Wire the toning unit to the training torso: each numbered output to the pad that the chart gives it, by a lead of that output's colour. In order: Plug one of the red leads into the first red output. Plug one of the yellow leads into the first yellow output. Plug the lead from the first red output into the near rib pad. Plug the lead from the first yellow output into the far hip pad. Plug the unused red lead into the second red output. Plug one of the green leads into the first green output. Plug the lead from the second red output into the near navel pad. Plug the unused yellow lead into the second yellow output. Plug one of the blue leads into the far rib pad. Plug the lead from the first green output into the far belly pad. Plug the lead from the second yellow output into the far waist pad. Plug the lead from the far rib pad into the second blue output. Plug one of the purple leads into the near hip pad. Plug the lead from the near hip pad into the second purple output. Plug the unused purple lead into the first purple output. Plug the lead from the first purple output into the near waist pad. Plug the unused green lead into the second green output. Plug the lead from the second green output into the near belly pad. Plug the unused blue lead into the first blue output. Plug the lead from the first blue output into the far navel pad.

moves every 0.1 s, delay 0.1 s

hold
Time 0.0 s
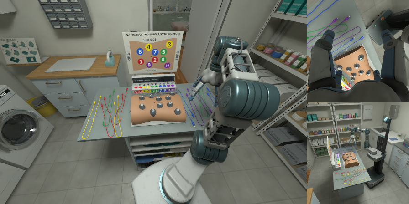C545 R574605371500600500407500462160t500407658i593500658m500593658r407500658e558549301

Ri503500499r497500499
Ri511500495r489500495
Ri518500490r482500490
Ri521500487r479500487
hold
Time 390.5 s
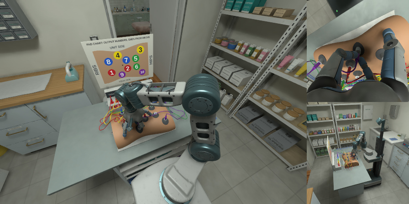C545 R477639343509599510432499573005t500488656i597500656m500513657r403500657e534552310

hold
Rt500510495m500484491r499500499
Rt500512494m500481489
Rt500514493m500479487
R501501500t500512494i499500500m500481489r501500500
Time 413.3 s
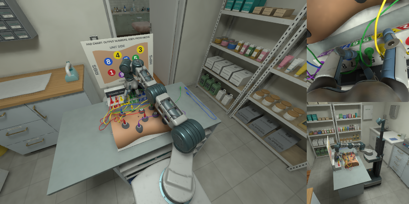C545 R462647418507599510427498569015t500484656i597500656m500518657r402500655e503600367

R500493500t500498501i515500491m500501501r485500491
R501476501498500502500t500498501i514500490r486500491
R502463500496500503500i513500490r490500493
R504463498495500504500r491500493
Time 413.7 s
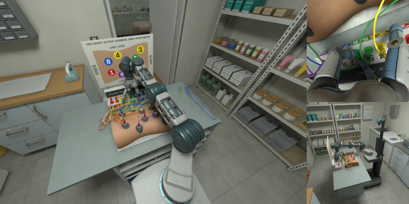C545 R462641418506599508427498569018t500482657i615500645m500519658r385500645e504590366

R504468497495500504500i506500495r493500494
R505470497495500504500i504500497r495500496
R517474487496500502500r497500497
R535479471
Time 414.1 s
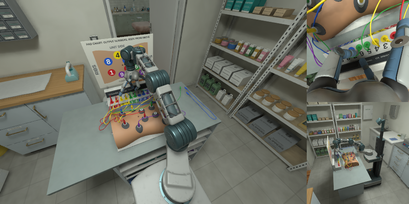C545 R464627416500600501427499569018t500481657i623500639m500519658r377500639e505569358

R551483463
R557488459e561487468
R554491456
R553491455r500500501
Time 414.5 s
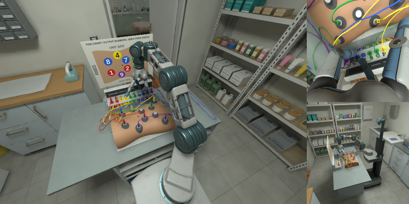C545 R484620401500600501427499569018t500481657i624500638m500519658r376500638e529564345

R555492456
R554493457r499500500
R548493461
R538495469
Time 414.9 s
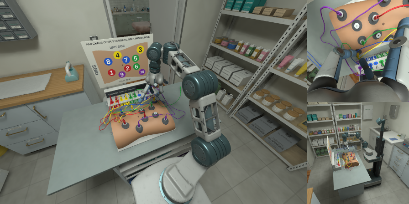C545 R507615383500600501427499569018t500481657i624500638m500519658r376500638e548560328

R524498480
R510500491
hold
hold
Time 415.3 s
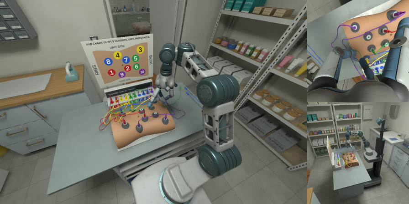C545 R516614376500600500427500569018t500481657i624500638m500519658r375500638e552558322

hold
B499500503
B495500512
B489500526
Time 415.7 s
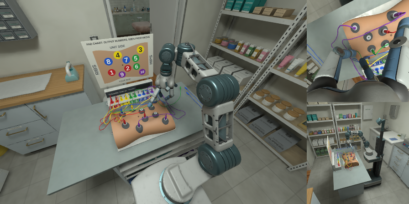C545 R516614376500600500427500569018t500481657i624500638m500519658r375500638e552558322

B484499540
R499499499 B480499551
B476499558
R499500499 B472498565
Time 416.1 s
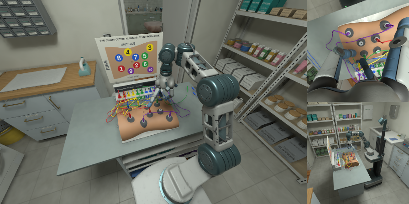C545 R515614376500600500427500569018t500481657i624500638m500519658r375500638e551558321

B470498571
B469498573
B470498572
B471498570
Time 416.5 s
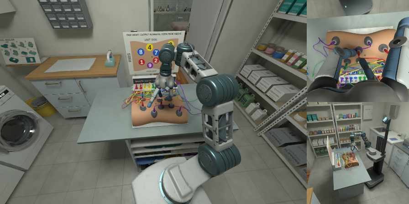C545 R515614376500600500427500569018t500481657i624500638m500519658r375500638e551558321

B472498565
B475498558
B479499549
B484499537
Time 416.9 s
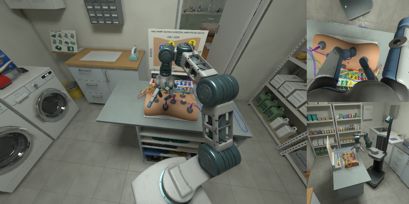C545 R515614376500600500427500569018t500481657i624500638m500519658r375500638e551558322

R501500501 B489499525
R501500501 B495500513
R501501501 B495500503
R501501501 B485500500
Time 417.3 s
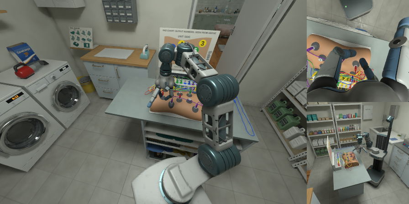C545 R515614376500600500427500569018t500481657i624500638m500519658r375500638e552558322

B471500500
B458500499
B448500499
B443500499
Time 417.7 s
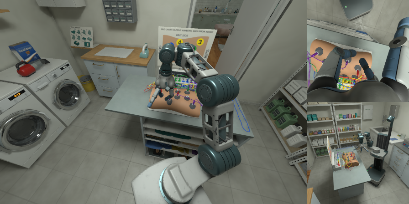C545 R516615376500600500427500569018t500481657i624500638m500519658r375500638e553558319

B442500499
B445500499
B452500499
B463500499
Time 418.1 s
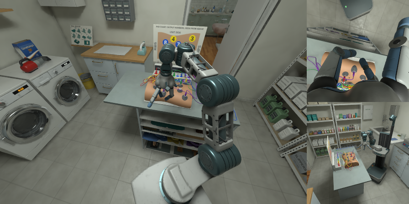C545 R516614376500600500427500569018t500481657i624500638m500519658r375500638e553558320

B476500499
hold
B497500494
B495500483
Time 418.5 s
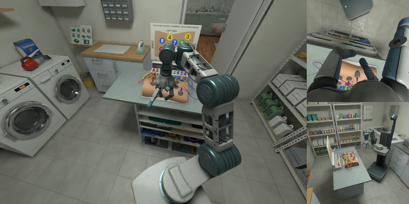C545 R516614376500600500427500569018t500481657i624500638m500519658r375500638e552558322

B491500468
B487500455
R501500501 B484501444
R501500500 B482501436
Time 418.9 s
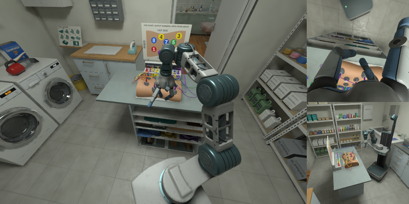C545 R516614376500600500427500569018t500481657i624500638m500519658r375500638e554558321

B481501430
B480501427
R500500500500501500500 B479501424
B479502425
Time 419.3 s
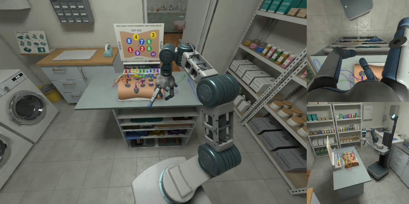C545 R516614376500600500427500569018t500481657i624500638m500519658r375500638e554558320

B480501429
B482501437
B484501446
B487501455
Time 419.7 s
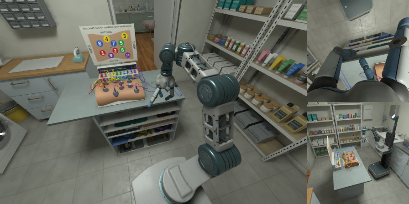C545 R516614376500600500428500569018t500481657i624500638m500519658r375500638e554558321

B491501468
R498500500 B495500482
R498500500500499500500
R498500500
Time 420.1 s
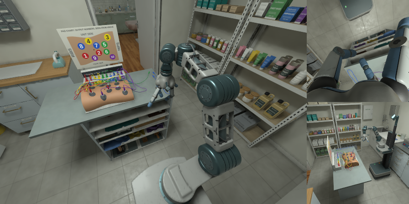C545 R516614376500600500428500569018t500481657i624500638m500519658r375500638e552558322

hold
hold
hold
B501500500
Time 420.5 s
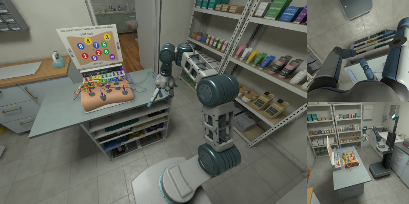C545 R516614376500600500427500569018t500481657i624500638m500519658r375500638e552558322

B507500500
B516500499
B526500500
B535500500
